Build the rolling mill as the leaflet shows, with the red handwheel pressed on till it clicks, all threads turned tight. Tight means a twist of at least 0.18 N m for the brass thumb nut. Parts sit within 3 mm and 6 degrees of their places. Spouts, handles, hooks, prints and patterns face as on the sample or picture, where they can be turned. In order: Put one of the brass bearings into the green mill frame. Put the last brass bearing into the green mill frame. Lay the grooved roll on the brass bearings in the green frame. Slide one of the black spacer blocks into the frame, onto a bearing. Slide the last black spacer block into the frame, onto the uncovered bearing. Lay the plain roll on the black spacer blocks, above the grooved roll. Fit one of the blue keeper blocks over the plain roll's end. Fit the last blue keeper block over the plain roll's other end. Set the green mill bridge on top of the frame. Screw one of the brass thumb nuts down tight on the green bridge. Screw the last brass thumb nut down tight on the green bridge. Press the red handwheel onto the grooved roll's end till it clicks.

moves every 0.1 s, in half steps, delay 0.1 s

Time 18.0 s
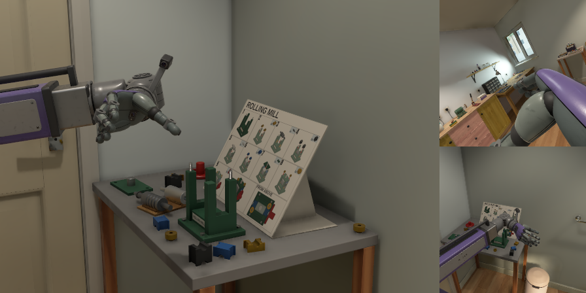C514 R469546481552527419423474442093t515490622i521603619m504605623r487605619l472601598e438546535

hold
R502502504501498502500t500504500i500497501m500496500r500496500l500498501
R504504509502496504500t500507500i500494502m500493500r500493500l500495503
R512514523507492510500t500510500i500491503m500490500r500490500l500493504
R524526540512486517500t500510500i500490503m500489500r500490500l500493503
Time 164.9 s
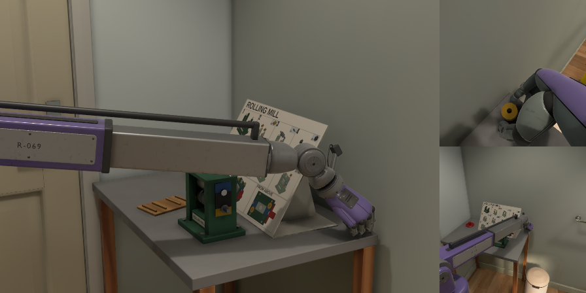C514 R582630585522578558575524439021t515520622i515575623m506536587r492531578l482532570e523582566

Rt500504500i500492499
Rt500504500i500493499
Rt500504500
Rt500504500i500499500
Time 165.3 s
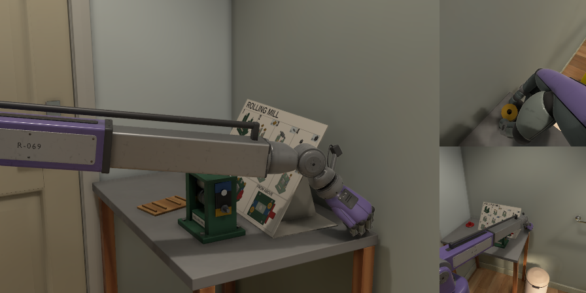C514 R582630585522578558575524439012t515524622i515566622m506536587r492531578l482532570e523582566

Rt500499500i500505501
Rt500504499i500499500m500499499r500500499l501500500
Rt501508498i501493499m500498496r500499496l501499496
Rt501510498i501490499m500498496l502499496
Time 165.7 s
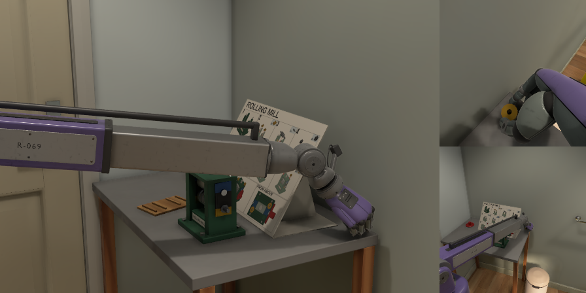C514 R582630585522578558575524439011t515526622i515567623m506536587r492531578l482532570e523582566

Rm500498496r500499496l502499496
Rt500510497i501491498m500498496r500499496l501499496
Rt500512497i501490498m500498496r500499496l501499496
Rt501512497m500499496r500499496l501499496
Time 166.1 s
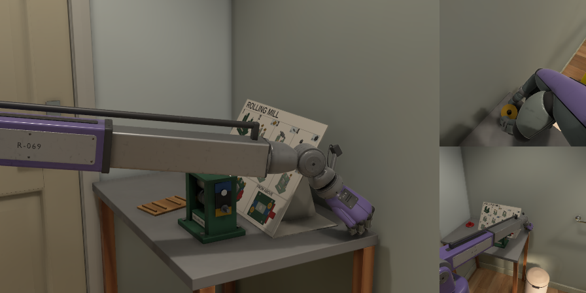C514 R582630585522578558575524439005t515528622i516564622m506534581r492530574l483531565e523582566

Rm500499496r500499496l501500496
Rt501512497i502489497m500499496r500499496
Rt501514496i502487497m500499496r500499496
Rt501515495i502487496r500500496l500501499
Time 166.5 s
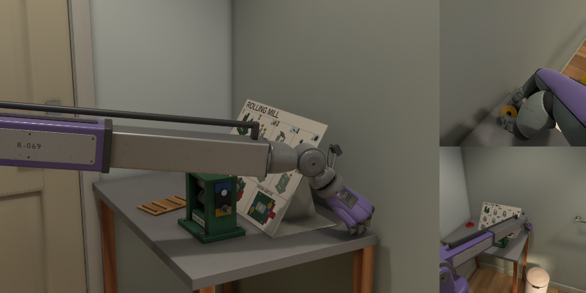C514 R582630585522578558575524439000t516531621i516561622m507532576r492529569l484530559e523582566

Rt501517494i502486496m500500497
Rt501519493i502484495r500500497l500500499
Rm500501498r500500497
hold
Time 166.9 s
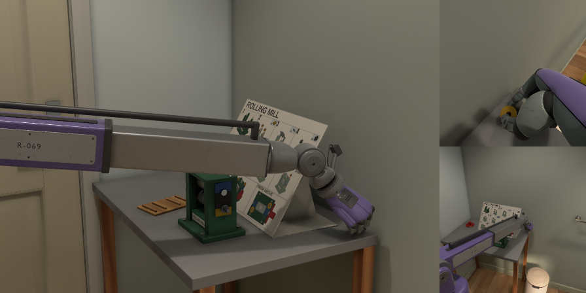C514 R582629585522578558575524439000t515531622i516560622m507532572r492529566l483531557e523582566

Rt502519493m500501498r500500497
R500494500
R500486500
R498468494500490500500
R497452488500480500500t503515495i502489497
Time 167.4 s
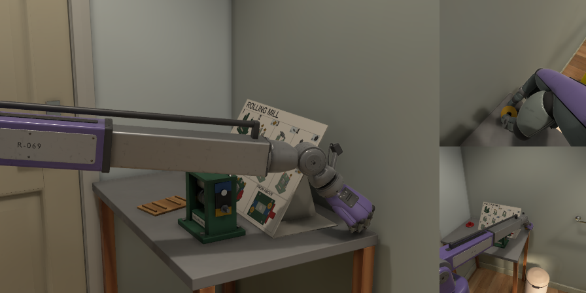C514 R582629585522578558575524439000t515531622i516560622m507533570r492528564l483531557e523581567

R485450480500470500500t502510497i501494499
R470462476500464500500t502512496i501493498
R457474477500462500500t502513496i501490497
R452482479500460500500t502514496i502487497
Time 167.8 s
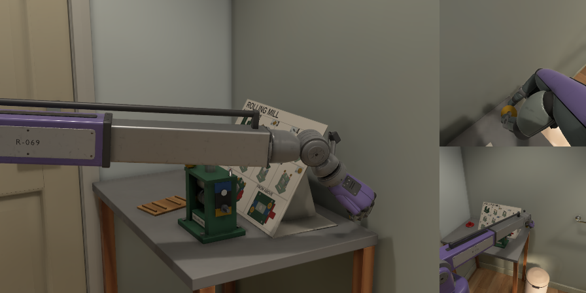C514 R579620582510579561586524455000t515532622i516562622m507533570r492528564l483531557e523574558

R449490483500460500500t502515495i502485496
R447494484502462499500t503517494i503484496
R446496486503462501500t503518493i503484495
R444498487501460502500
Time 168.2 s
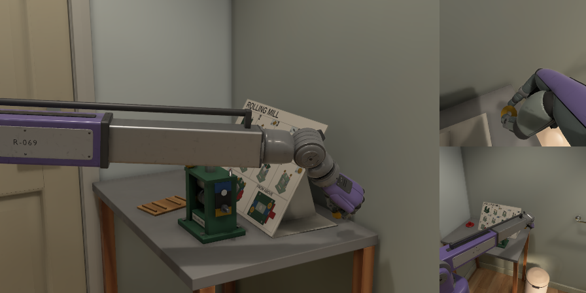C514 R568618579493579561595524481000t515532622i516561622m507533570r492528564l483531557e519572548

R445500489500460500500t503519492
R446504491500460500500
R446508491500460500500
R446512491501462502500
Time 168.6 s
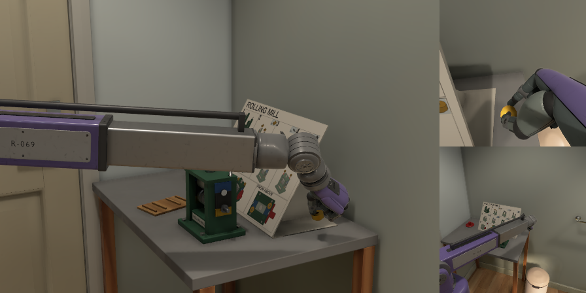C514 R555618577475579557597524509000t515532622i517561622m507533570r492528564l483531557e515572542

R453530492501474502500
R465548494
R479544496
R492526497t504517493i501487496
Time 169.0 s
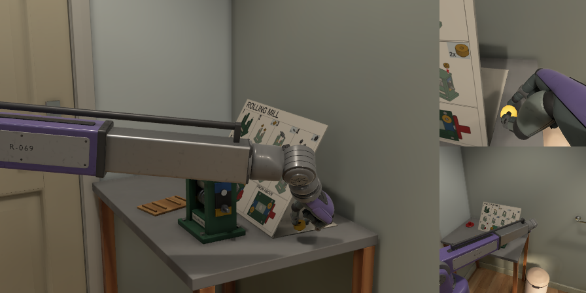C514 R546625575465578551593524527000t515532622i517561622m507533570r492528564l483531557e512578538

R499512498t504516494i501489497
R499504498498500501500t503510497i500493499
Rt502509497i500494499r499501499
Ri501492498m500500501l501500502
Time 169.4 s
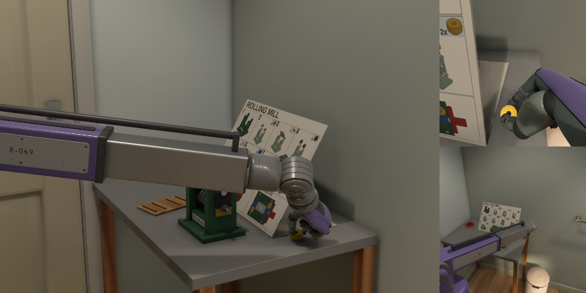C514 R545629575465578551593525527000t516533622i516562622m507533570r492528564l483531557e512582538

Rm500500502
hold
hold
R498496501
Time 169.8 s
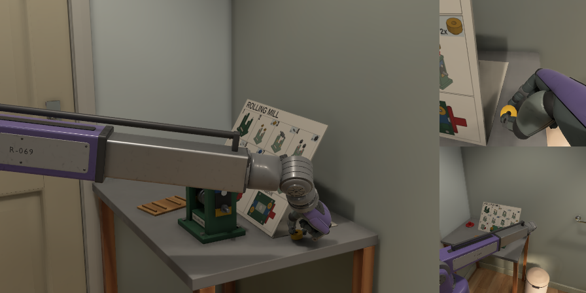C514 R545629574464578551593525527000t516532622i516562622m507533572r492529565l483531557e512581538

hold
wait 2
R499500498
R499502498
R498502501
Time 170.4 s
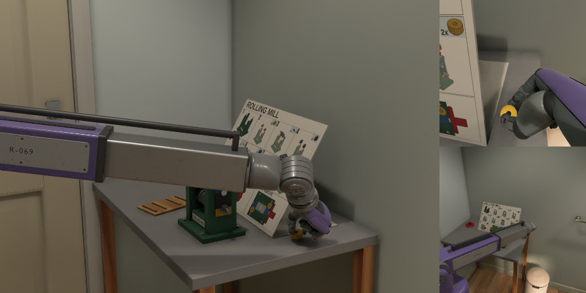C514 R545629575464579551593525527000t516532622i516562622m507533572r492529565l483531557e512581538

R498504501501500502500
hold
Rt500511496i501491498l500500502
Rt499513495i501490497m500500499l500500501
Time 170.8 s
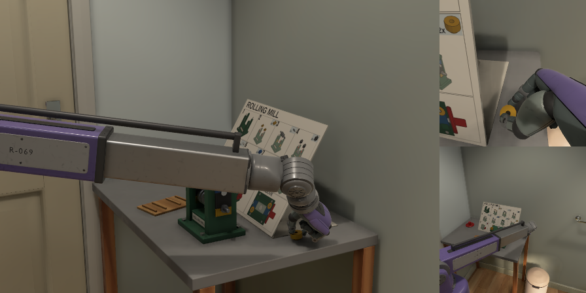C514 R545630575464578551593526527000t518532622i516562622m507533572r492529565l483531557e512582538

Rt499515494i501488497m500500498
Rt499512496i501490498m500500499l501500500
R499498498t500504499i501497500r500500499
R499496498t500499500i500501500m500500501r500500501l500500501
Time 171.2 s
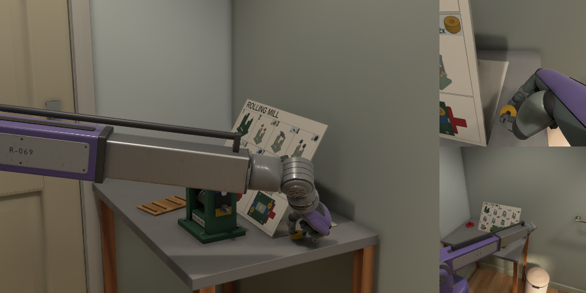C514 R545630575464578551593526527000t517532622i516562622m507533571r492529565l483531557e512582538

R497496499r500500501l500500501
Rt500499500i500502500r500500499
Rt500499500r500500499
Rt500497500i500503500
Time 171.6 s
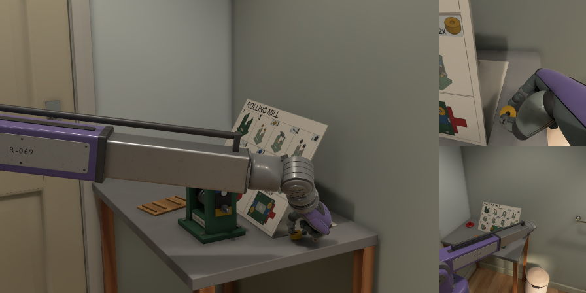C514 R545629575464578551593526527002t518531622i516563622m507533572r492529566l482530558e512582538

Rt499491500i499507500m500500504r500500503l500500503
Rt499497500i500501500m500500506r500500504l501500505
R502494495t499498500i500502500m500501507r500500504
R505488491t499497500i500506500m500502507r500500505l501500505
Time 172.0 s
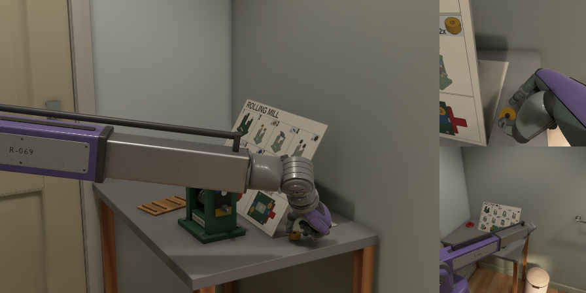C514 R545629575464578551593526527010t517525622i516567623m507533576r492529568l482530560e512582538

R510476483499500498500t498495500i499509500m500502507r500500504l500502507
R512466477496500495500r499501503
R508466483486498488500i499502500m500501503r499501503l500501505
R498474496474496481500m500501502r499501502l500501502
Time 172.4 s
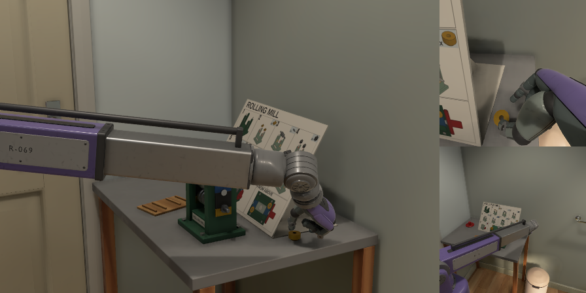C514 R547625572465579550593525527018t515521622i515574623m507535584r492529574l482531567e514578536

R488484507471496478500r500501502l500501502
R483488512470496476500l500501502
R484490513470494476500m499500501
R485492515470494476500
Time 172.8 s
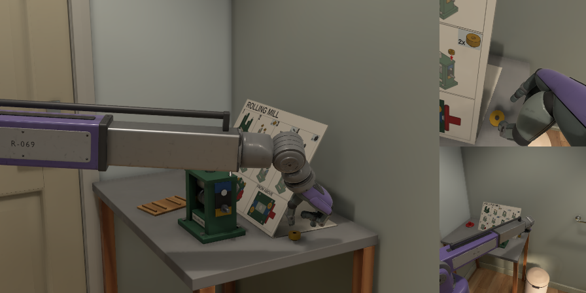C514 R546622572477592532596515525020t515520622i515574623m507536586r491531578l482532569e507571544

R485496515471496478500
R486498517471496478500
R488506514473496479500
R491514510478496484500
